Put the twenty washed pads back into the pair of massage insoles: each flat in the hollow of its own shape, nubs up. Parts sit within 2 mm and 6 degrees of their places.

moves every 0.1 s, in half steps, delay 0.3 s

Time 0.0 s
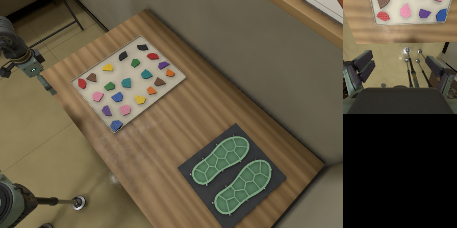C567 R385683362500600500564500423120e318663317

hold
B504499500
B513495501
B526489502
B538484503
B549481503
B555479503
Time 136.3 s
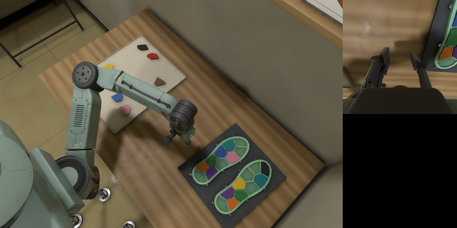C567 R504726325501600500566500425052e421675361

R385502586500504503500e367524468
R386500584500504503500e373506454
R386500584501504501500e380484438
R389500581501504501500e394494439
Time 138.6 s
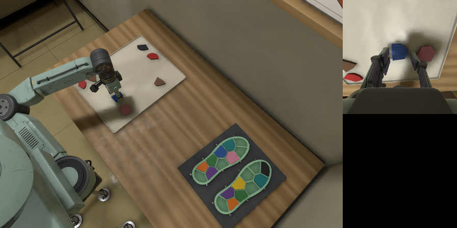C567 R438733375500600500558500419052e358686335

hold
hold
R500500500500500500485
hold
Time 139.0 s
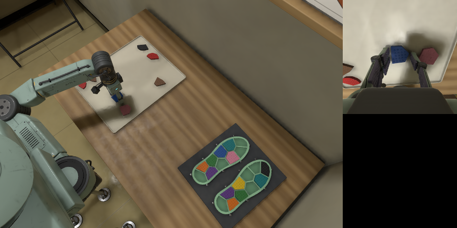C567 R438736375500600500559500419052e358687335

hold
hold
hold
hold
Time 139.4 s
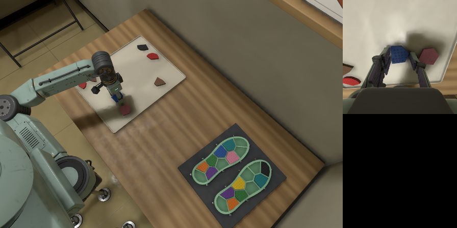C567 R438736375500600500559500419045e358687335

hold
R500500500500500500490
hold
hold
hold
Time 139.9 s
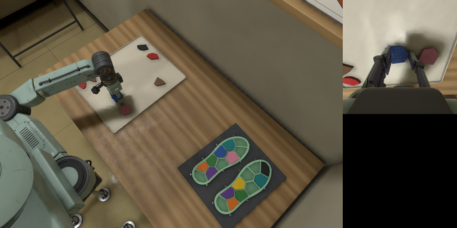C567 R438736375500600500559500419044e358687335

hold
R500490500
R501478499500502500500
R509462494500506500500
R521452485500514500500e516470507
R550458465500532500500
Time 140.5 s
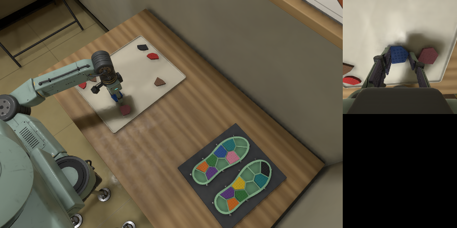C567 R437734375500600500558500419044e358687335

R577474444500552500500
R601488429500568500500e563492553
R611498421500574500500e579494560
R615500417499576499500e590498563
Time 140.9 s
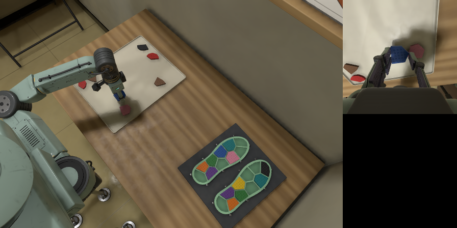C567 R445726370500600500544500410044e361682337

R615500417499576499500e606498561
R612500420499576499500e614498556
R612502420499576499500e624500549
R614502419499576499500e633498540
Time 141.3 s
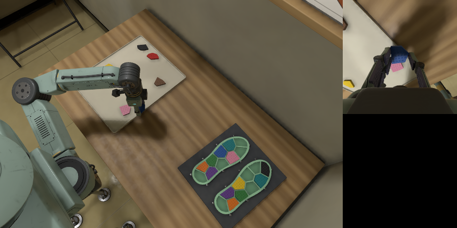C567 R468725353500600501491500400044e377681349

R612500420499574499500e638498529
R616498419499576499500e648502519
R616500419499576499500e648506508
R615502420500576497500e646506494
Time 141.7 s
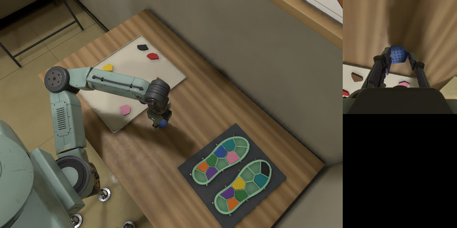C567 R494725334499600500435500424044e410679361

R612500420500576497500e642506481
R614500419500576497500e639506470
R616500419500576497500e636506458
R616502419499576499500e633508447
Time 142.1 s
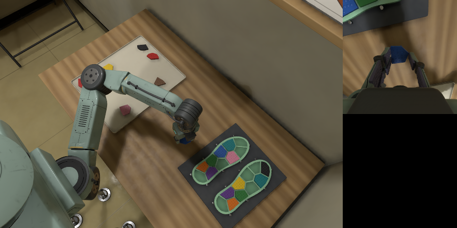C567 R515725319499600500407499464044e434680361

R615500420500576497500e622508439
R615500420500576497500e621510426
R614500424500574497500e607504420
R611502424500574497500e600504413
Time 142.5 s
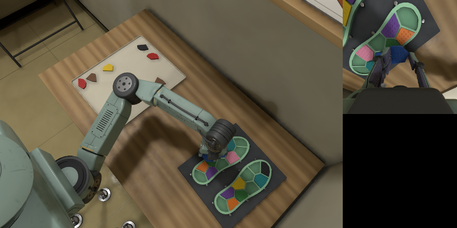C567 R539725302499600500402499519044e463681353

R604502429500568497500e588506410
R589506440500558497500e573510417
R574512452500548497500e554508430
R553516468500534497500e533506451
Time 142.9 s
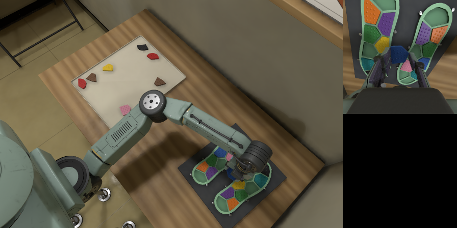C567 R565725283499600500429499571044e491683330

R535516479500522497500
R523514492500512497500
R511508497500506497500
hold
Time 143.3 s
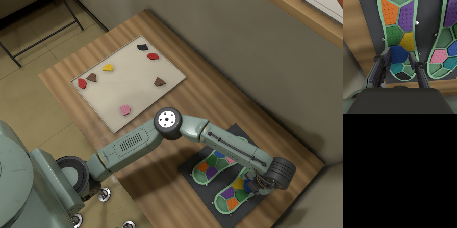C567 R576728275499600500451500587044e500684318

R501500501500500500500
hold
hold
hold
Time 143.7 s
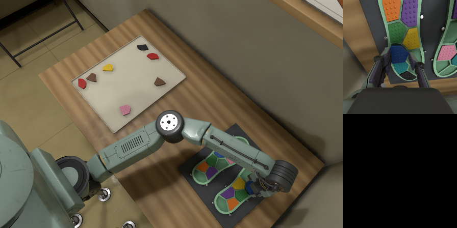C567 R578729274500600500453500589044e500685318

R500506500
R501512499
R501516499
R501516499
R500514500
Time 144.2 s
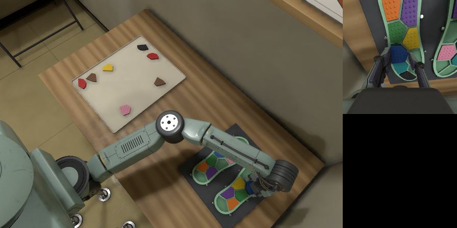C567 R578729274500600500453500588044e500685317

R500510500
R500506500
R500504500
hold
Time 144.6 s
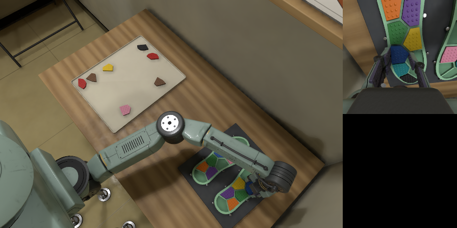C567 R578732274500600500453500588044e501687318

hold
hold
R500502500500500500510
R500502500500500500506
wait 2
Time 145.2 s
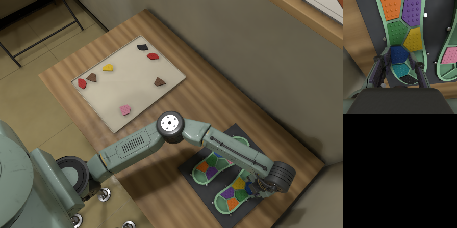C567 R578733274500600500453500588044e501687318

R500498500
R500492500
R496482504
R489470511
